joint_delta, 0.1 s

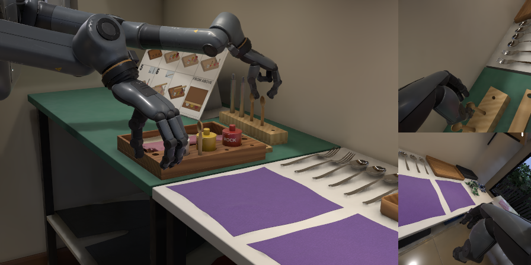R joints 103 136 -122 140 48 -61 76, 412 -489 956, 0 -1 -100, 76 -65 0, 55, tips 16 11 124, 27 82 125, 6 83 125, -16 83 121. L joints 73 23 -60 55 40 -62 46, 796 62 932, 9 8 -99, -99 6 -8, 24, tips 16 -26 124, 25 -67 125, 6 -67 124, -13 -40 66. Torso joints 599. Base. Camera 294 -1378 1264, 20 94 -29, 98 -21 2

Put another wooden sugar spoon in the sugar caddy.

R500500500500500500500501t500500500i500500500m500500500r500500500 L491492495489492515504499t500499500i500500500m500500500r500500500 B500500500
